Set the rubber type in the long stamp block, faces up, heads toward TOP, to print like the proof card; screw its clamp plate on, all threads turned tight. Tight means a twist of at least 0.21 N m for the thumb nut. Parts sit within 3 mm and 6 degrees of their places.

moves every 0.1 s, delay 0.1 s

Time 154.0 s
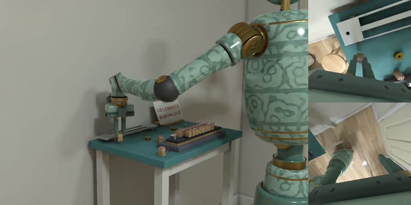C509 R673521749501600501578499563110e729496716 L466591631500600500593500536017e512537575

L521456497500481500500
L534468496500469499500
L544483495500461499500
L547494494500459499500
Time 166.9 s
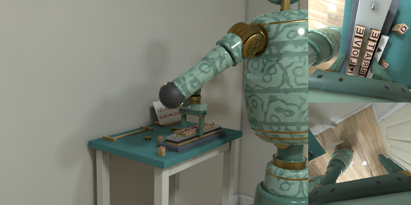C509 R673521749501600501578499563110e729496715 L541595641499600500423499564074e517543573

L500483500500499500500
L494474501500495500500
L488471502500489500467
L475480504500478500500e490485500
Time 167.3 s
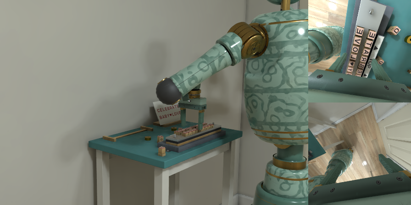C509 R673521749501600501578499563110e729496715 L538585641499600500419499558053e513538574

L465492506500467500500e494490497
L458499506499461499500e495491496
L457499507500459500500e496491499
L456500507500459500500
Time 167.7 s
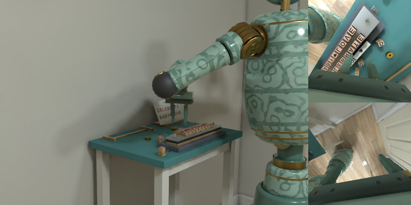C509 R673521749501600501578499563110e729496716 L522583644500600500400500509041e510534573

L457500507500460501500
L456499508500460501500
L457501508500460501500
L461507507500463500500
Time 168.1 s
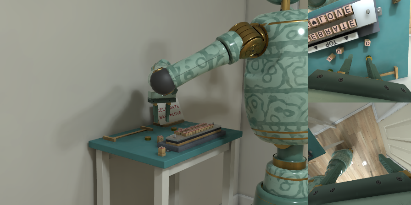C509 R673521749501600501578499563110e729496716 L504583647500600499412500452041e508531575

L466514506501468500500
L478521503501479501500
L489524501500490501500
L497519500500497501500
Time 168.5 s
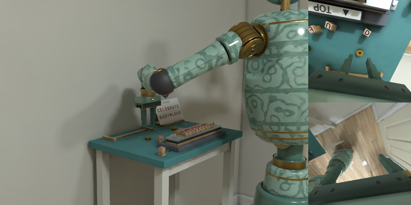C509 R673521749501600501578499563110e729496716 L494590649500600500432500427041e509532578

L500511500
L501505500
hold
hold
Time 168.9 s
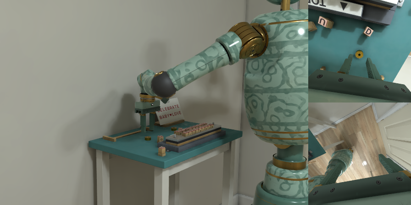C509 R673521749501600501578499563110e729496716 L494594649500600500433500426041e510535579

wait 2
L501508500500503500500
L501516500500506500500
L501519500500505500500
L501517500e506511502
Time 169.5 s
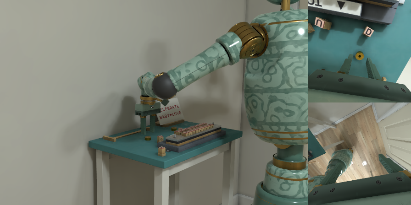C509 R673521749501600501578499563110e729496716 L494598649500600500429500430041e511537579

L501512500500501500500
L500507500
hold
hold
